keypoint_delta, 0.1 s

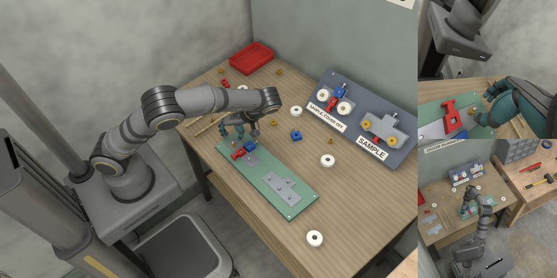R -66 826 669, -10 99 -2, -90 -8 42, 33, tips 13 17 104, 18 63 105, 3 63 105. Base. Camera 891, -13 77 62, 99 17 0

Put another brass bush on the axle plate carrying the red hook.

R478486533509499499504501510t500498500i500501500m500502500 B500500500
